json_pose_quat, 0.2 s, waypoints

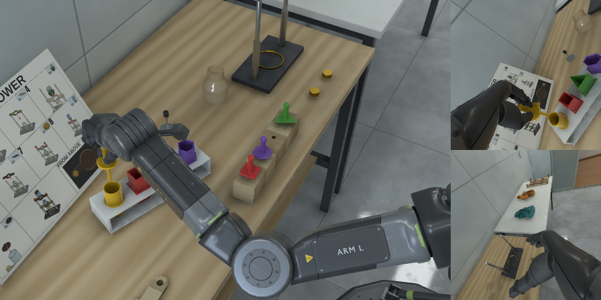R 383 -302 1201, 76 16 -62, 3 -98 -22, 96, tips 15 -12 123, 21 106 124, 4 106 125, -13 107 122, -28 104 102. L 703 278 953, 31 10 -95, -76 63 -18, 4, tips 15 -36 124, 23 -56 125, 7 -54 125, -10 -43 56, -22 -42 51. Base. Camera 100 854 1800, 34 -60 -72, -87 -50 1
{"right": {"position": [0.383, -0.302, 1.201], "rotation": [0.104, -0.901, 0.034, -0.421], "gripper": 0.096, "thumb": [0.015, -0.012, 0.123], "index": [0.021, 0.106, 0.124], "middle": [0.004, 0.106, 0.125], "ring": [-0.013, 0.107, 0.122], "little": [-0.028, 0.104, 0.102]}, "left": {"position": [0.703, 0.278, 0.953], "rotation": [0.161, -0.430, 0.888, -0.024], "gripper": 0.004, "thumb": [0.015, -0.036, 0.124], "index": [0.023, -0.056, 0.125], "middle": [0.007, -0.054, 0.125], "ring": [-0.010, -0.043, 0.056], "little": [-0.022, -0.042, 0.051]}, "base": [0.000, 0.000, 0.000]}

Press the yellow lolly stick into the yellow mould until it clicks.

{"right": {"position": [0.382, -0.303, 1.201], "rotation": [0.104, -0.900, 0.034, -0.421]}, "left": {"position": [0.704, 0.281, 0.940], "rotation": [0.156, -0.431, 0.888, -0.020], "gripper": 0.000, "thumb": [0.016, -0.051, 0.119], "index": [0.022, -0.048, 0.122], "middle": [0.006, -0.047, 0.121], "little": [-0.021, -0.041, 0.052]}}
